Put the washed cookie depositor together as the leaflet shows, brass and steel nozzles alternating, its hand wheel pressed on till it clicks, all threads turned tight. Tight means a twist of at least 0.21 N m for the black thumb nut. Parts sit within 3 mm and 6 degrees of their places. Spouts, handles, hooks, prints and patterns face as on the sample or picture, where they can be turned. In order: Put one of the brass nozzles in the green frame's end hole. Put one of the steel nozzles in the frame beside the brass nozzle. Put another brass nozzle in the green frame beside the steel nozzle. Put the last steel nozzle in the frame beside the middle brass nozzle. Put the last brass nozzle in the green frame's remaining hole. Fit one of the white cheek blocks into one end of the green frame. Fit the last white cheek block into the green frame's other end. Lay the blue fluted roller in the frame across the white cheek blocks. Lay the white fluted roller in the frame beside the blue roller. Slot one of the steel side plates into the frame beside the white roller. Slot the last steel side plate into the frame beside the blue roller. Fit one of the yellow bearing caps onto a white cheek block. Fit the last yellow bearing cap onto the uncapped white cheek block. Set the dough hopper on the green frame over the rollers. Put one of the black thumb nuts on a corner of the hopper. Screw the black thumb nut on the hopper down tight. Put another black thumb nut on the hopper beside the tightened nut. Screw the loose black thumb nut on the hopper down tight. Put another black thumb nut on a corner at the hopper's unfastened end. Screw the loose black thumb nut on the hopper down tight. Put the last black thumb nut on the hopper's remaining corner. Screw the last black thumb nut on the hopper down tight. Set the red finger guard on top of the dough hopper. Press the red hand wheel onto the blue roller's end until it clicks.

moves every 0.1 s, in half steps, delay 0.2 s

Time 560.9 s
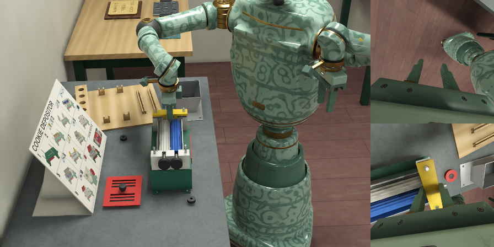C534 R480745631499597523498477597032e460690688 L598702571500600500473500596043e668667574

R500510500
R500514500
R500516500
hold
hold
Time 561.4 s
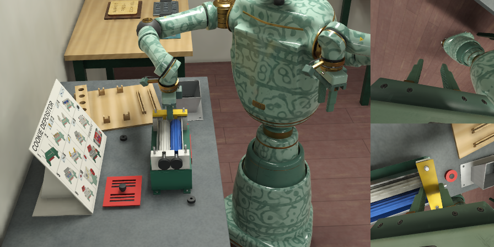C534 R480746631498597523498477597032e460690688 L599702571500600499473501596043e668667574

R500506500
R500500500
R500498500
hold
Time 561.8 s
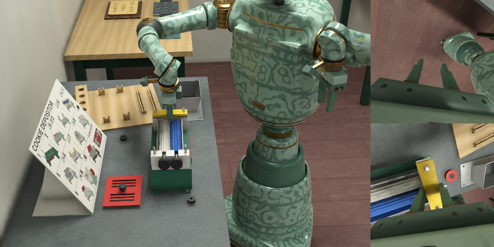C534 R480746631498597523498477597032e460690688 L599702571500600500473500596043e668667574

hold
R501502502500500500510
R501502502500500500508
hold
R500502500
